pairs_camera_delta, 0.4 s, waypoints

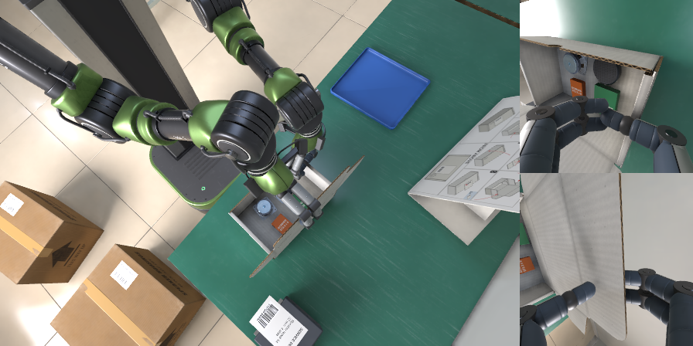R 84 81 559, 59 70 41, 39 20 -90, 24, tips 0 -21 129, 12 20 131, -12 20 130. L 104 -1 798, -11 74 66, 66 -44 60, 0, tips 0 3 127, 12 -7 130, -12 -5 130. Base. Camera 846, -11 -32 -94

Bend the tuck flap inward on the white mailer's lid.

R: position x=+0 y=+0 z=+2 rotation rx=+0.1 ry=-0.1 rz=+0.0 grip=-13 thumb thumb_x=+0 thumb_y=+7 thumb_z=+0 index index_x=+0 index_y=-7 index_z=+0 middle middle_x=+0 middle_y=-7 middle_z=+0 | L: position x=+0 y=+1 z=+6 rotation rx=+0.0 ry=+0.1 rz=+0.0 thumb thumb_x=+0 thumb_y=+0 thumb_z=+1 index index_x=+0 index_y=+1 index_z=-1 middle middle_x=+0 middle_y=+2 middle_z=-1 | base forward=+0 left=+0 turn_left=+0.0
